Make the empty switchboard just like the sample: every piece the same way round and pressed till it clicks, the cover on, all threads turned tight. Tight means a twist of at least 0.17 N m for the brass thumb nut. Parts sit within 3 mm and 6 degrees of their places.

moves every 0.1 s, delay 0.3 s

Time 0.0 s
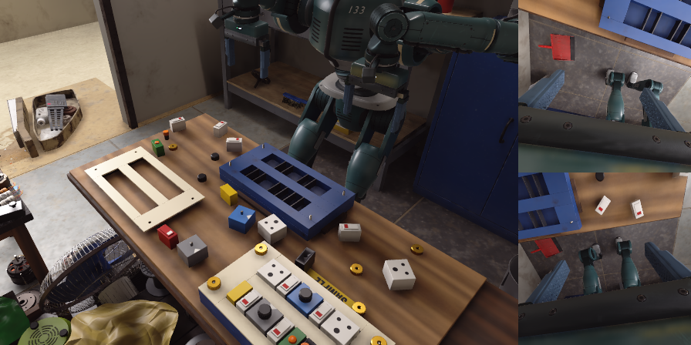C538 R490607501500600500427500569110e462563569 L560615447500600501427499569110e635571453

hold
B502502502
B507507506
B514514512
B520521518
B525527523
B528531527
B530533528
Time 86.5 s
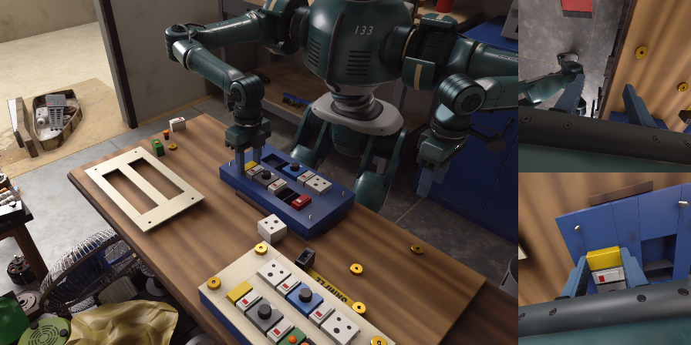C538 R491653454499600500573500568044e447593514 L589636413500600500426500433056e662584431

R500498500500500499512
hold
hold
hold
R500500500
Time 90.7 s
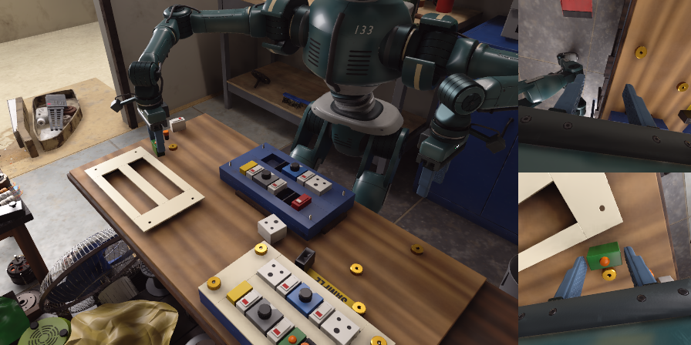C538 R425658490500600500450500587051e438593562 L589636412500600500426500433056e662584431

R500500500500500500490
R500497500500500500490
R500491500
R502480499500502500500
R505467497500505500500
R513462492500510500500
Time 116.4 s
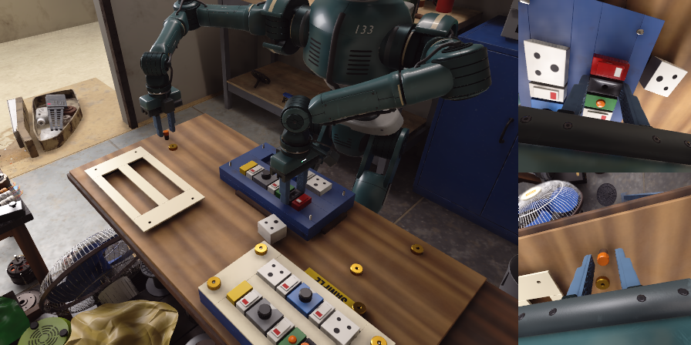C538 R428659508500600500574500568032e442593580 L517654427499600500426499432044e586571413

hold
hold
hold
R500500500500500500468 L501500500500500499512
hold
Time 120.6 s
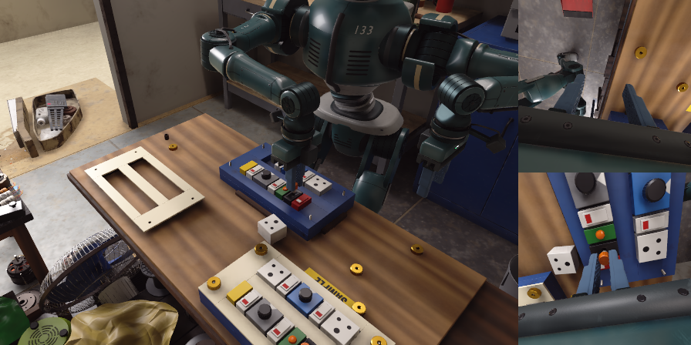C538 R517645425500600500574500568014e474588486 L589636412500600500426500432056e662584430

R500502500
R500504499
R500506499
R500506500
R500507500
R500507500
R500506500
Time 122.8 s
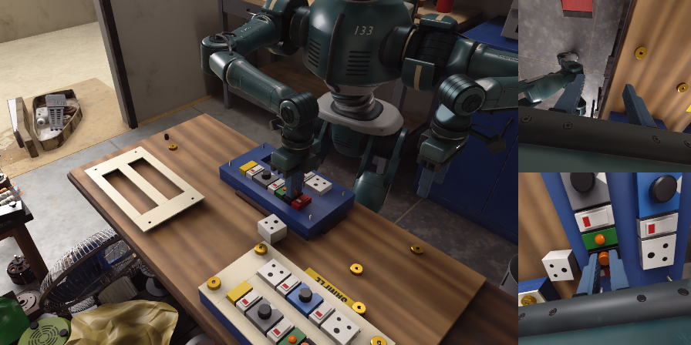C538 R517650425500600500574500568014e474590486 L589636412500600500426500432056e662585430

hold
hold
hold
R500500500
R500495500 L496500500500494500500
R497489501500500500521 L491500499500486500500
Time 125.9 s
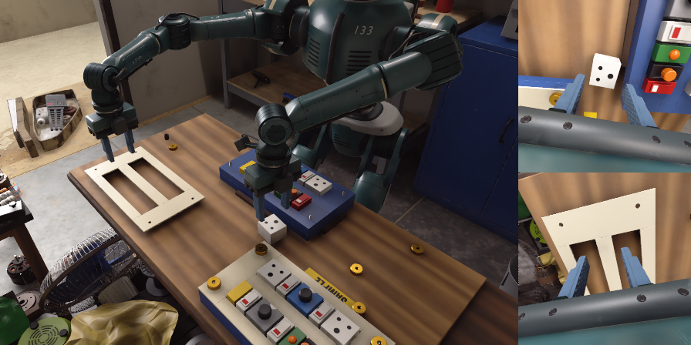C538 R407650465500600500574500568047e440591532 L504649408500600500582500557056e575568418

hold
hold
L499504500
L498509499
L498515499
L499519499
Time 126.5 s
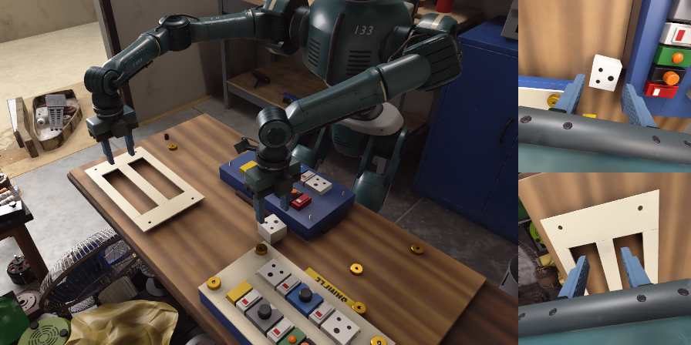C538 R407652465500600500574500568047e440592532 L504650408500600500582500557056e575568418

L500517499
L500511500
L500505500
hold
hold
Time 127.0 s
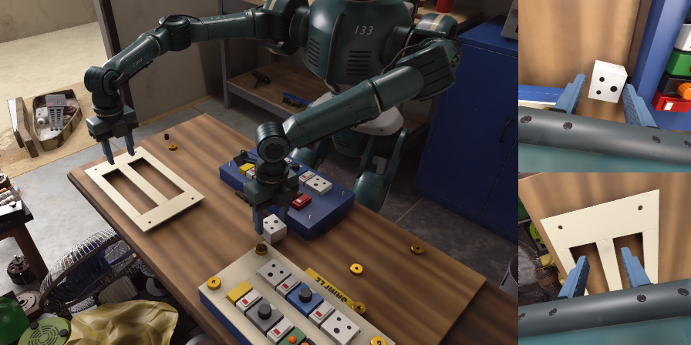C538 R407652465500600500574500568047e440592532 L503658407500600500582500557056e573573418

hold
L500500500500500500460
L500500500500500500460
L500500500500500500460
L500500500500500500490
L500500500500500500490
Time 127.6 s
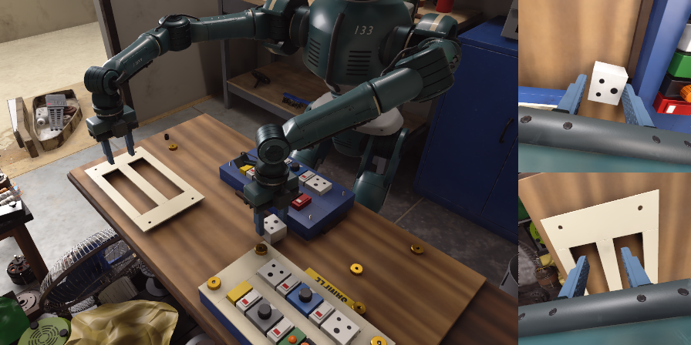C538 R407652465500600500574500568047e440591532 L503659407500600500582500557047e572574418

L500500500500500500490
L500497500
L500491500
L500485501500504500500
L500481501500510500500
L500477503500519499500
L500474507500529499500
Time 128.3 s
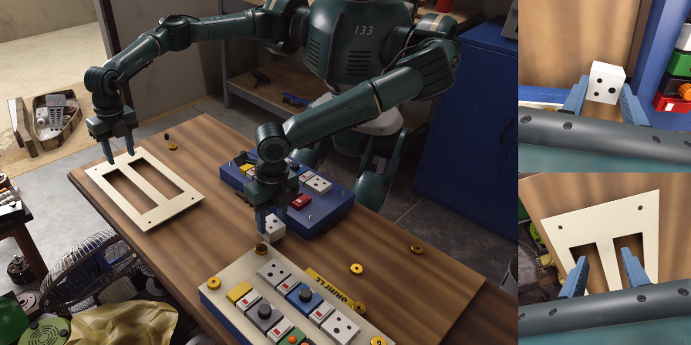C538 R407652465500600500574500568047e440592532 L503657407500600500582500557044e573573418

L500475513501536500500
L500477519501538500500
L501482523500538499500
L501488527500539499500
L501493530500539500500
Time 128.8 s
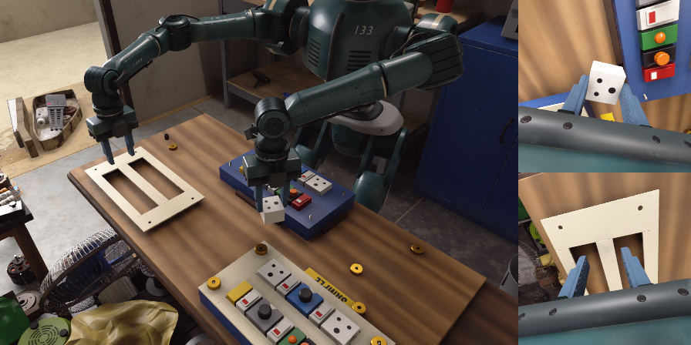C538 R407652465500600500574500568047e440592532 L504645411500600500598500518044e576567418

L500497531500538500500
L500499531501538499500
L500500531501538499500e496499502
L501501531500538499500e496498503
L501500531500538500500e495500502
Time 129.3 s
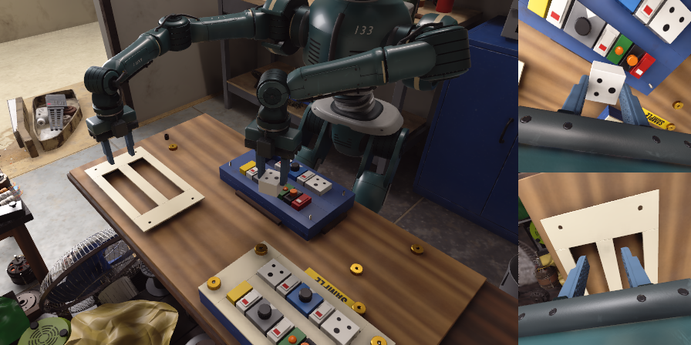C538 R407652465500600500574500568047e440592532 L505638426500600499585500447044e578564418

L501500530501538500500e494501502
L500501531501538499500
L500501531500538499500
R500500500 L501501531500539500500
L501502529500538500500
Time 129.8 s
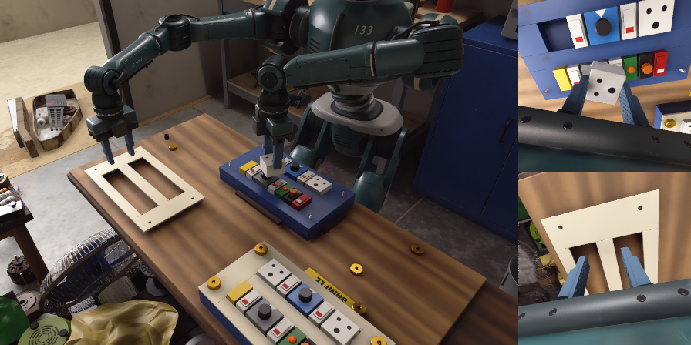C538 R407652465500600500574500568047e440591532 L506638443500600500526500404044e575564420

L501504528500538499500
L500506524501535499500
L500508519501531499500
L500509512500523500500
L500509506500512500500
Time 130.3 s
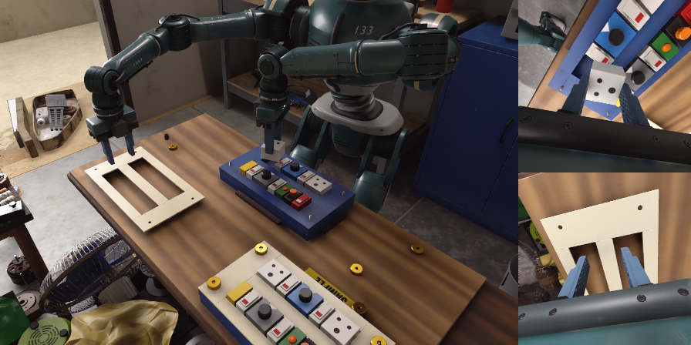C538 R407652465500600500574500568047e440591532 L507639460500600500455499411044e570566422

L500507501500505500500
hold
hold
hold
L500504501500499500500
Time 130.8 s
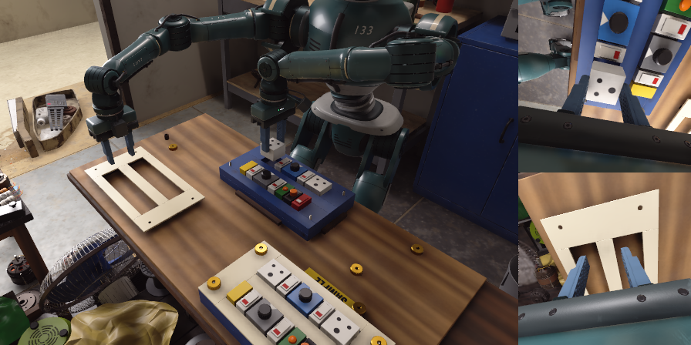C538 R407652465500600500574500568047e440591532 L507644465500600500426500433044e566570422

L500507502
L501509502
L500509501
L500508500
L500506500
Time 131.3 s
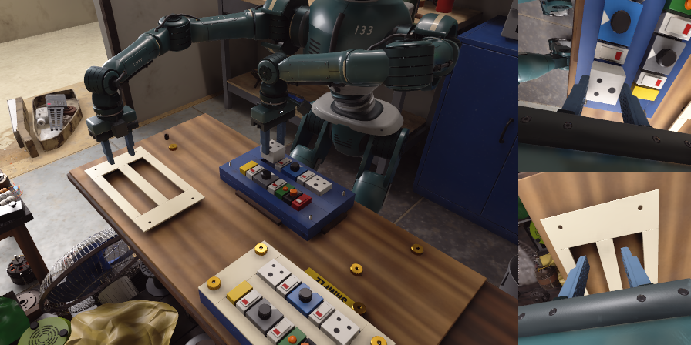C538 R407652465500600500574500568047e440591532 L507646466500600500427500432044e566571422

L500505500
L500506500
Le499499501
hold
hold
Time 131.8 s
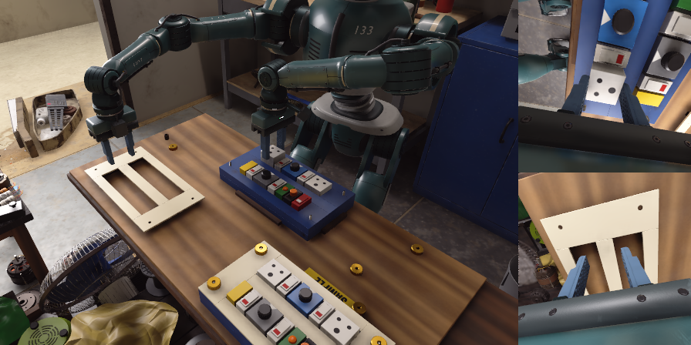C538 R407652465500600500574500568047e440591532 L507650466500600500426500432044e565573422

R500504500 L500506500
R501509500 L500510500
R501515500 L500513500
R501519500 L500513501
R500517500 L500516500
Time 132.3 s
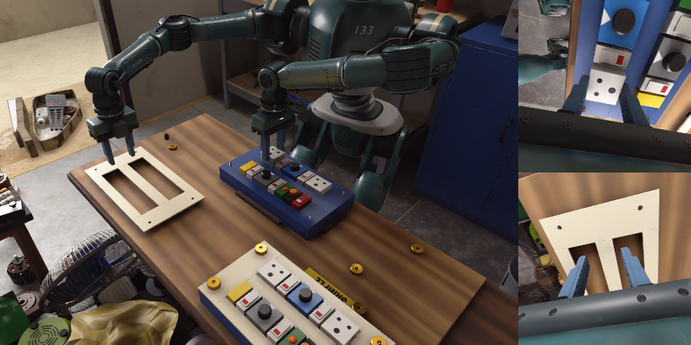C538 R407653465500600500574500568047e440592532 L507651466500600500427500432044e565573423

R499512500 L500519500
L500518500
L500515501
R498501499 L500508501
L500501501
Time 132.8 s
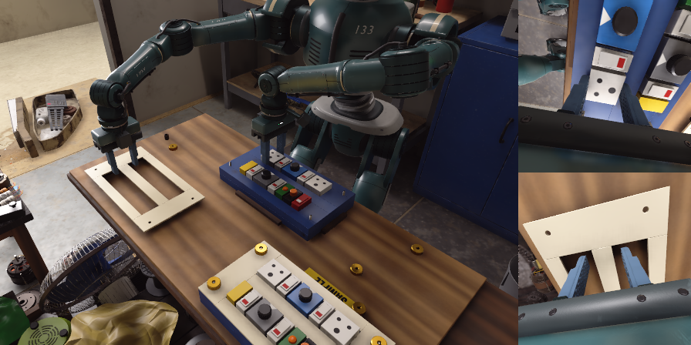C538 R408660465500600500574500568047e440595532 L507653466500600500426500432044e565574422

L500500501
L500499501
hold
hold
hold
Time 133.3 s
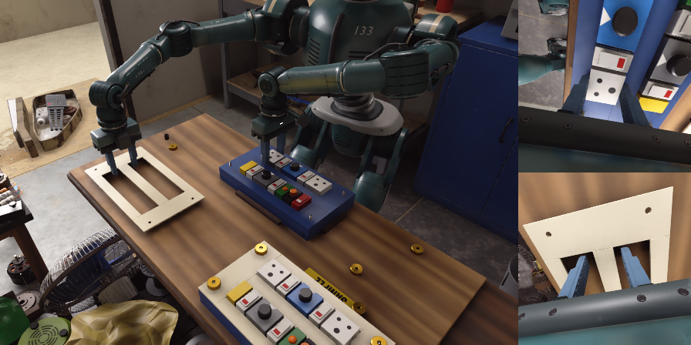C538 R407661465500600500574500568047e440596532 L507653466500600501426500432044e565575422

L500498501
hold
hold
R500500500500500500460 L500498501499500500512
R500500500500500500460
R501500500500500500460
R500500500500500500467
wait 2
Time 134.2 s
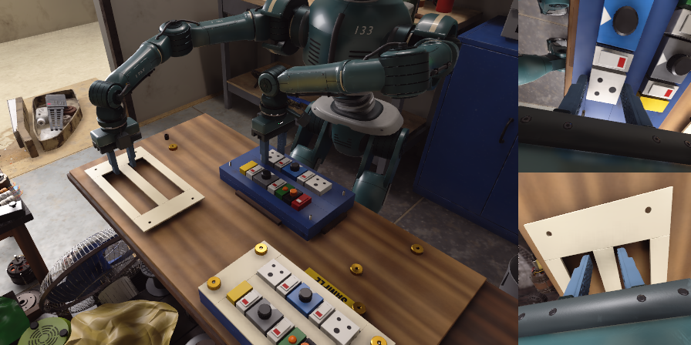C538 R407660465500600500574500568033e440595531 L507653466499600500426500432054e565574422

R500498500 L500496500
R500494500 L500490500
R500485500 L504485492500499500483
R501475500 L511482478500498500500
R505467500 L519484465501497500500
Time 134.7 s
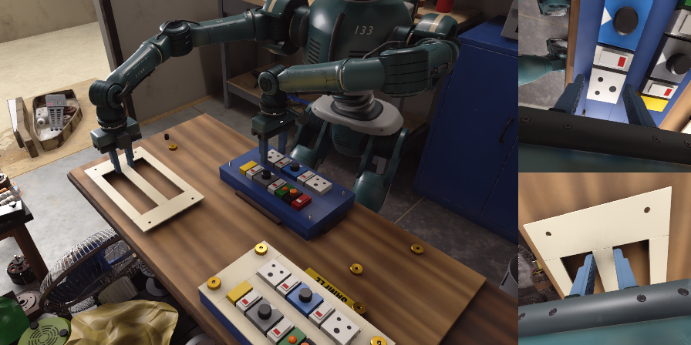C538 R407660465500600500574500568027e440595531 L507652466500600500426500432056e565574423

R511463500 L524491456501497500500
R522467499 L525497451500496500500
R534480499 L526500451500495499500e539500488
R542491500 L526500451500495499500e538500491
R545497499501500500500 L525500450500496500500e537503493
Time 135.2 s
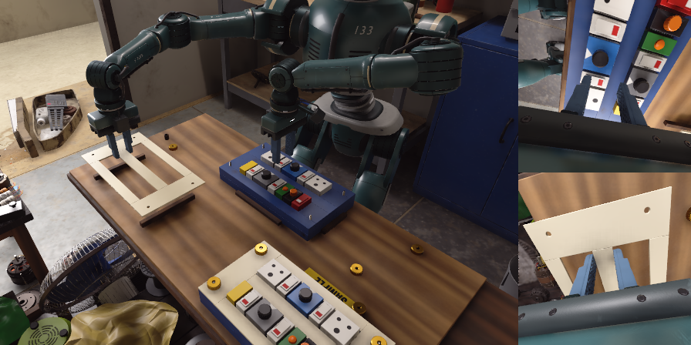C538 R409646465499600500574500568027e439589534 L514644451499600500429500429039e579570416

R546500499 L525500450500496500500
R546500499e500497501 L526500450499495500500
R545500499e501495496 L525500451499495500500
R546500499500500500500 L525500451500496499500
R545500499 L525501451500496499500
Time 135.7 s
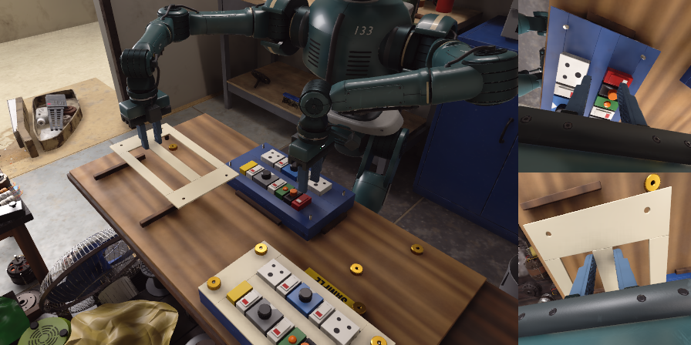C538 R432641464498600501574500568027e438587537 L527644423500600501436500423039e600572410

R545499499 L525501451500495500500
R545500499501500499500 L524504454500496500500
R545500499 L521511459500496500500
R546500499501499500500 L515515469499497500500
R546500499 L508515484
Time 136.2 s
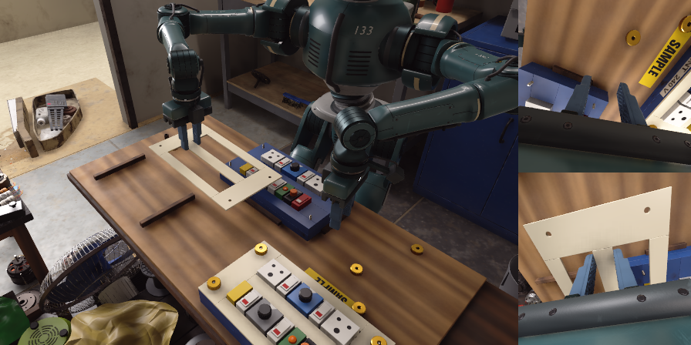C538 R457641462497600502574501567027e439585534 L540645395500600500443500418039e613576409

R545500500 L502511495
R544500500
R540503499500500500500
R534507499e512498479
R524509500e509501485
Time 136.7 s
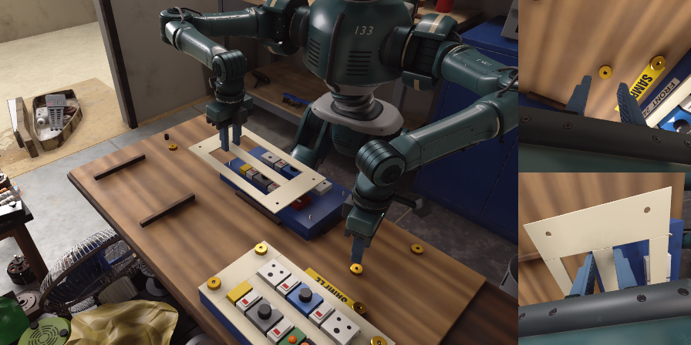C538 R482641461496600504573500568027e443585522 L546651381500600500446500416039e615580409

R512509500500500499500e504504493
R503507500
R500503500
hold
hold
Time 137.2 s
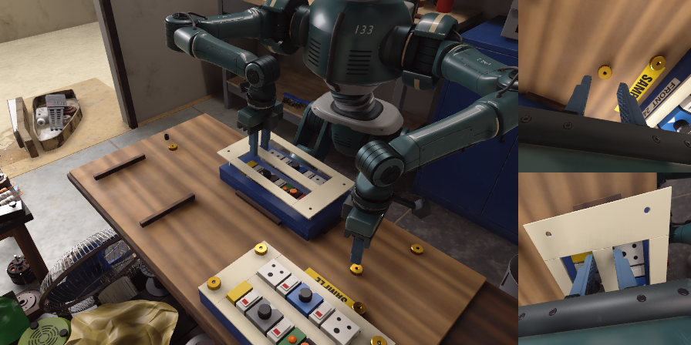C538 R498645460496600504574500568027e448585512 L546651381500600500446500416039e615580409

hold
R501502498
R501505498
R501506499
R500505499
R500504500
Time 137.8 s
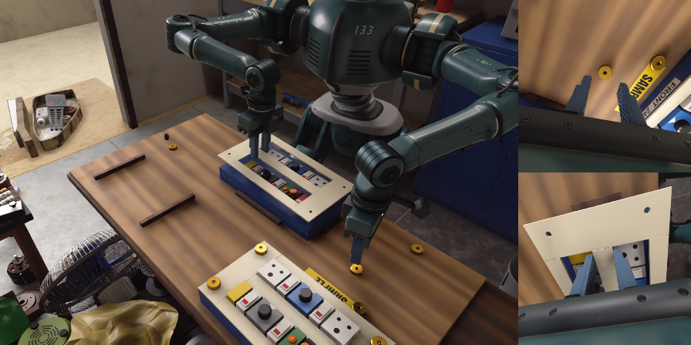C538 R498646460496600504574500568027e449586512 L546652381500600500446500416039e615580409

R500504500
hold
hold
R500500500
hold
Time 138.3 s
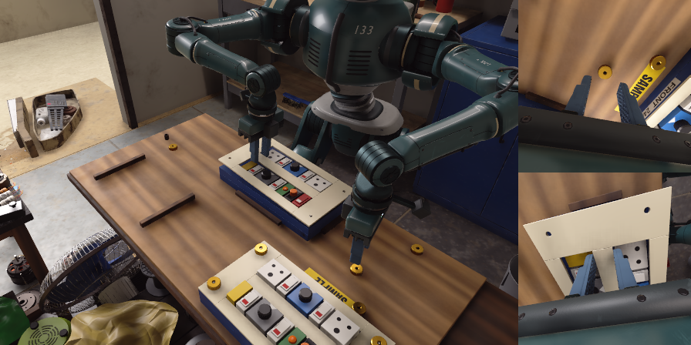C538 R498649460496600504574500568027e449587511 L546652381500600500446500416039e615580409

hold
R501500500
R501501501
R501503501
R500504500
R500503500
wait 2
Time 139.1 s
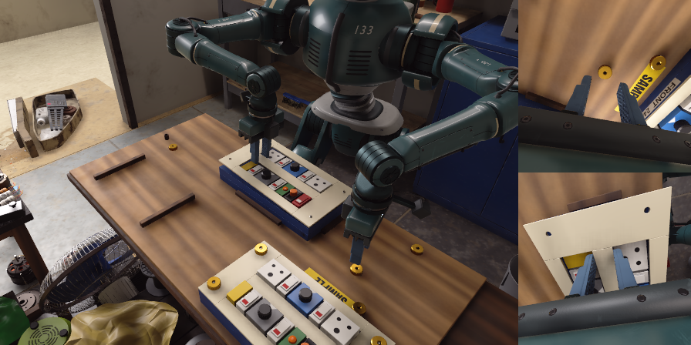C538 R498650460496600504574500568027e449588511 L546652381500600500446500416039e615580409

L500506499
L500513499
L500522499
L500527499e496508499
L500522499
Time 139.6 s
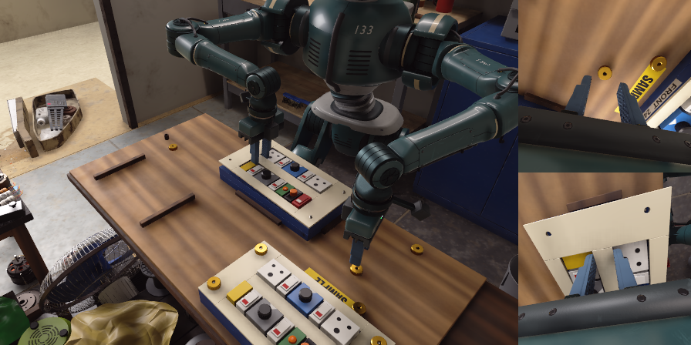C538 R498650460496600504574500568027e449588511 L546653381500600500446500416039e615581408

L500514500
L500507500
hold
L500500500
hold
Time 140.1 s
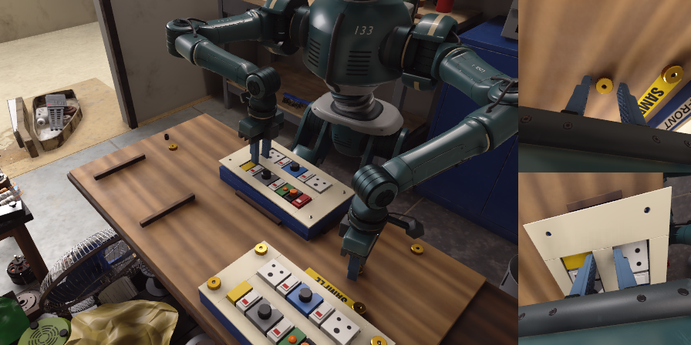C538 R498650460496600504574500568027e449588511 L546664381500600500446500416039e613585408

R500502500500500500510 L500500500500500500461
R500502500500500500506
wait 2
R501501501 L500499500
R501495501 L500493500
R497488502500499500506 L500485501500498500500
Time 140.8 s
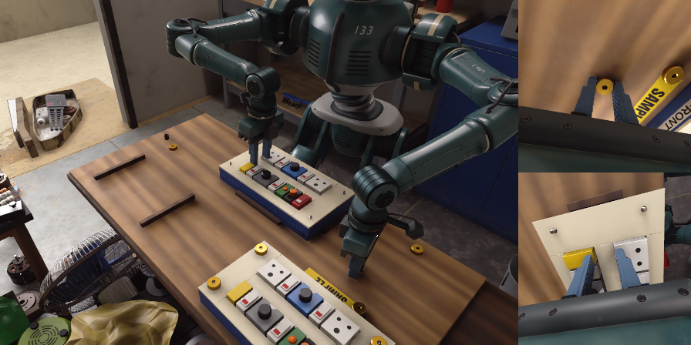C538 R498650460496600504574500568033e449588511 L546664381500600500446500416024e613585408

R482485509500497500500 L498472504500493500500
R466486517500495500500 L495462509500486500500
R455492522499492499500 L489462523500477500500
R449497524499489499500 L483469535500469500500
R447499525500487499500 L478482543500466500500e489483502
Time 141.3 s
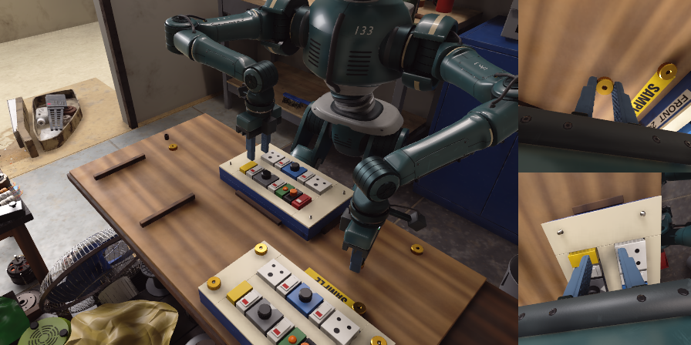C538 R495646462496600504572500569039e447586515 L546657381500600500450500413024e614582408

R448500526500487499500 L475493548500465500500e484484502
R448501526500487499500 L475499549500464500500
R448501525500487500500 L476500549500464501500
R448500524499487500500 L475500549500465501500
R449502524499488499500e502499537 L475500549500465501500
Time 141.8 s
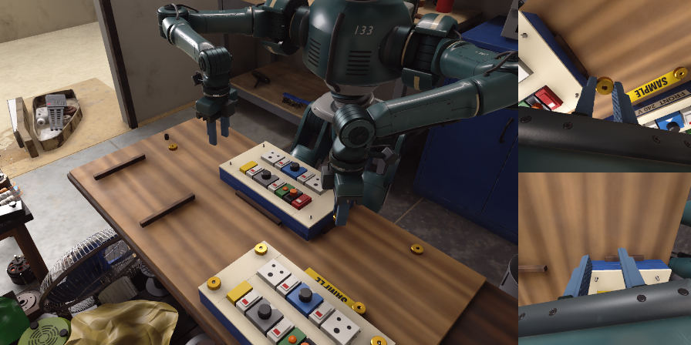C538 R468644476498600502557499582039e438587542 L537644401500600499504499400024e610572410

R452508523500489499500 L475500549500464501500e466488507
R460512519500490500500 L475500549500464501500e462487510
R476515512500493500500 L475500549500464501500e461488512
R490515505 L475500549500464501500e460490515
R497509501500499501500 L475500548500465501500e459490519
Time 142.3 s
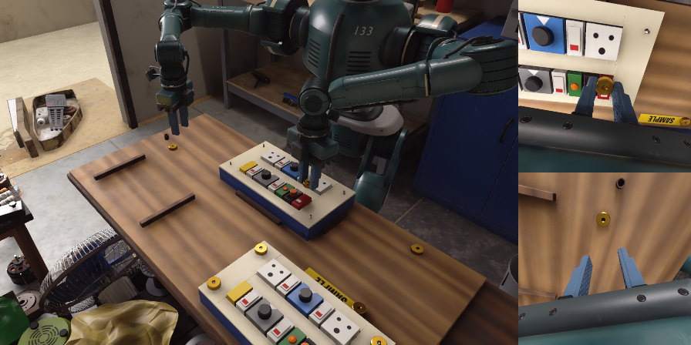C538 R441646491500600500536500593039e438588565 L524644429500600499565500424024e595567412

L476500548501465501500e459490523
L475500549501464501500
L475501549500465501500
L477505545500468501500
L480508538500473501500
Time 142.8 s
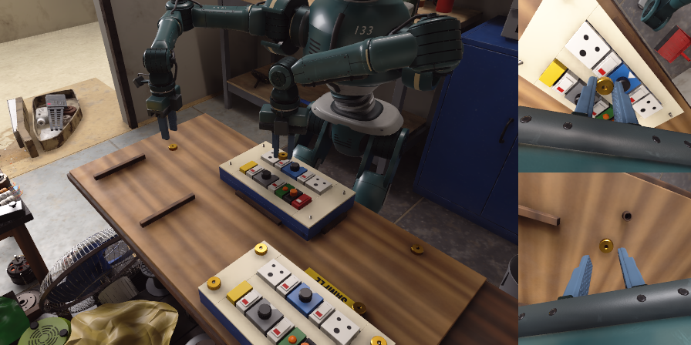C538 R434651494500600500530500595039e439589568 L511644457500600500598500481024e573560422

L487511524500483501500
L494512510500492500500
L499507503
L500502500
hold
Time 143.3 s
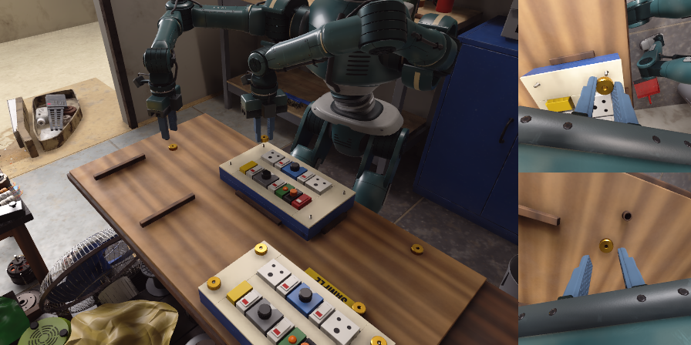C538 R434651494500600500530500595039e439589568 L501647480500600499594500533024e555559437

hold
L501502501
L501504502
L500506501
L500506500
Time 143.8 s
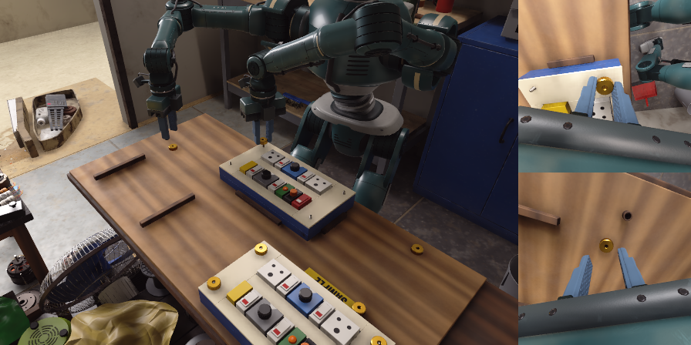C538 R434651494500600500530500595039e439589568 L501649480500600500593500536024e554560438

L500506500
L500506500
L500504500
hold
hold
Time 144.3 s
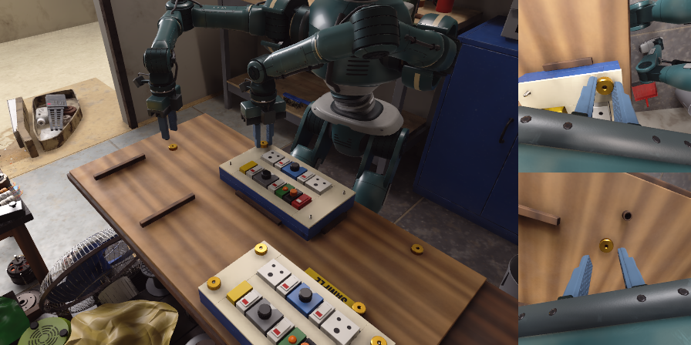C538 R434651494500600500530500595039e439589568 L501652481501600500593500535024e553561438

R500506501 L500504500500524500500
R501513502 L500504501500548500500
R501521501 L500504501500557499500
R501526500 L500504501500559499500
R500523500 L500504501500558498500
R500515500 L500504501500557498500
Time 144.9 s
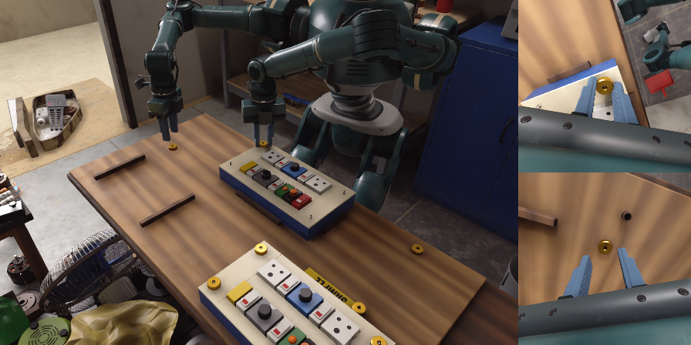C538 R434654495499600500530500595039e439590568 L501652481500600500600500502024e553564437

R499507500 L500504501500558498500
R499502500 L500504501501558498500
L501504500500559498500
L501504500500558498500
L501504500500558498500
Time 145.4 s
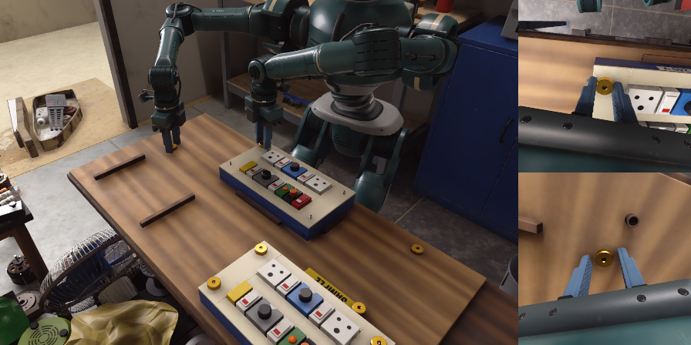C538 R435664495499600500530500595039e438593567 L501652481499600499548500412024e554570433

R500500500 L500504500500558498500
L500504500500558499500e499506499
L500504500500558499500
L500504500500559498500
L500504500500558498500
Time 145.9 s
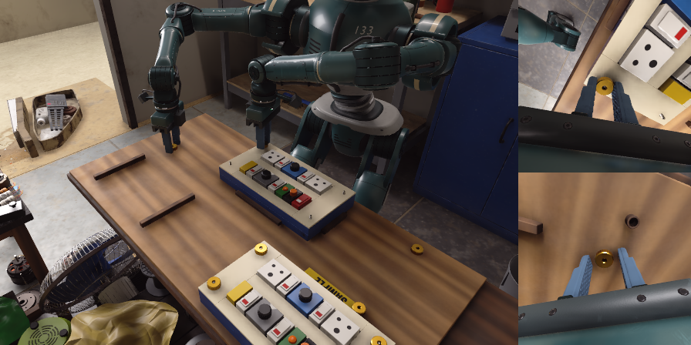C538 R435664495499600500530500595039e438593567 L501652481500600500443500418024e554575431

L500504500500558499500
L500504500500558499500
L500504500500558498500
L500504500500558498500
L500504500500558498500
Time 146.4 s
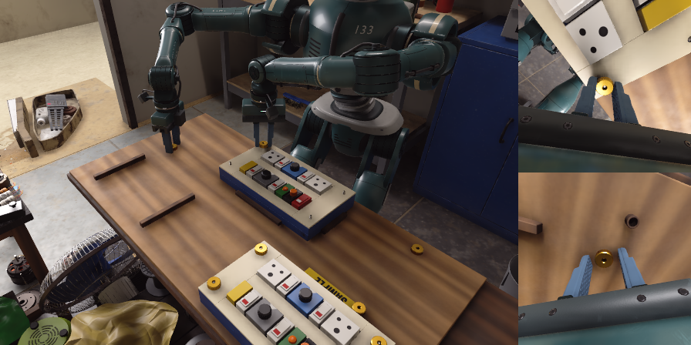C538 R435664495499600500530500595039e438593567 L501652481499600500401499512024e554578430

L500504500500557498500
L500504500500557498500
L500504500499554498500
L500504500499534499500
L500504500499512499500
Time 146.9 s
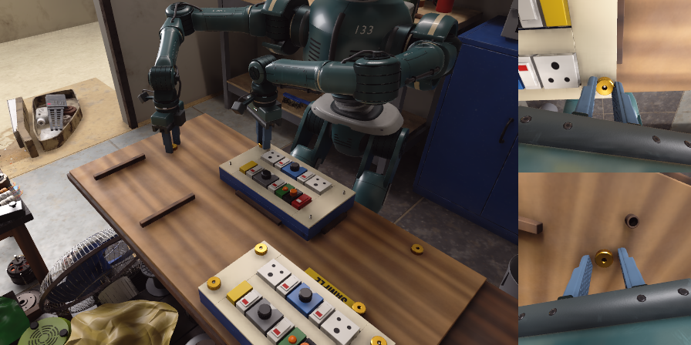C538 R435664495499600500530500595039e438593567 L501652481499600501464499593024e555581429

hold
L500504500500501500500
hold
hold
hold
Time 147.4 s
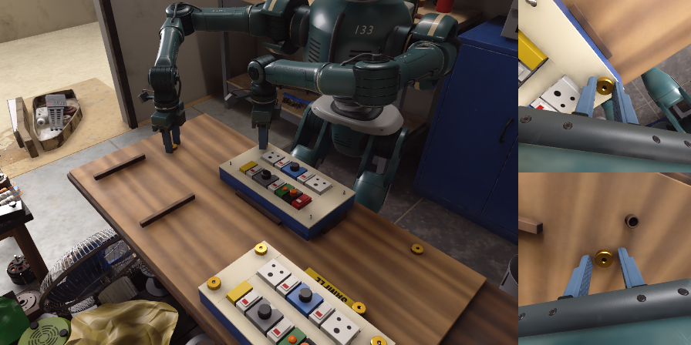C538 R435664495499600500530500595039e438593567 L501652481500600500515500599024e554582429

hold
R499501500
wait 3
R499500499500500499461 L500504500500500500510
L500504500500500500508
R500500500
hold
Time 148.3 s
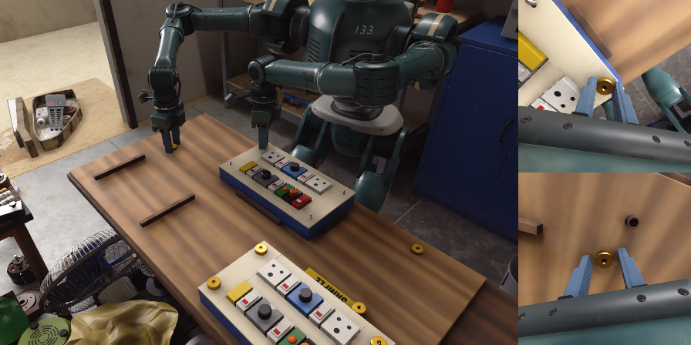C538 R434664495500600500530500595038e438593567 L501652481500600500516500599024e555582429

hold
hold
R500497500 L500497500500497500500
R500490500 L501490499500492500500
R502479499500494500500 L508484492500481500508e509485495
R505467497500485500500 L519480482500467500500
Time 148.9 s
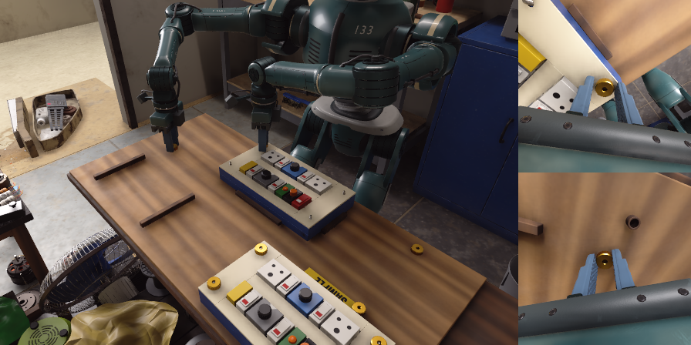C538 R434664495500600500530500595023e438593567 L501653481500600500516500599032e555583429

R513462490500473501500 L529483472500457501500
R524465482500460501500 L535491465500453501500
R533475475501452500500 L539497461500451500500
R539488471501451500500 L540499461500451500500
R542496468500450500500e499496461 L540500461500451500500
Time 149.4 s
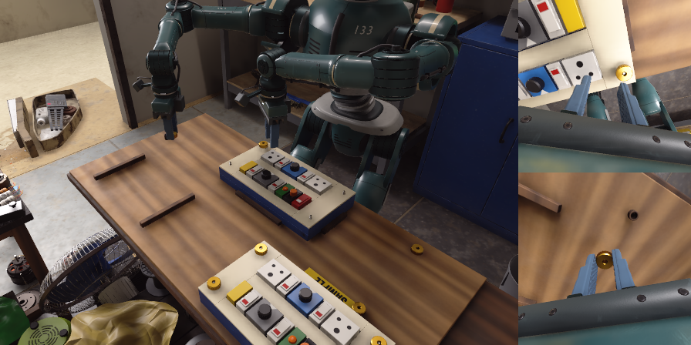C538 R437650493500600500507500600023e438590567 L508645473500600500469500595040e563576423

R543499468500449500500e502495457 L540500461500451501500
R543501468500449500500e505496455 L540500462500451501500
R542501468500450500500 L540500462500451500500e554498497
R539503470500453500500 L539500461500451500500e554499501
R536507473500457500500 L539500462500451500500e553502504
